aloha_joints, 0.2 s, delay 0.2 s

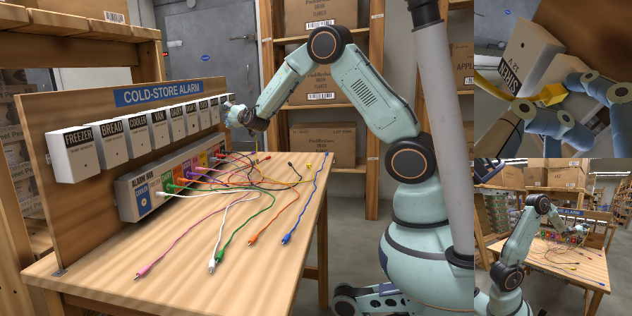R joints 16 17 106 -141 51 66, 618 -306 216, 70 -71 1, 71 70 -1, 34, tips 0 28 102, 21 11 146, -20 11 146. Torso joints 81. Base. Camera 103 909 371, 37 -89 -26, -93 -36 -8
[0.283, 0.289, 1.850, -2.454, 0.895, 1.153, 0.24, 0.000, 0.028, 0.102, 0.021, 0.011, 0.146, -0.020, 0.011, 0.146, 0.081, 0.000, 0.000, 0.000]

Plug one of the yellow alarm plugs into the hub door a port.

[0.285, 0.241, 1.837, -2.349, 0.756, 1.135, 0.23, 0.000, 0.028, 0.102, 0.020, 0.011, 0.146, -0.020, 0.012, 0.147, 0.081, 0.000, 0.000, 0.000]
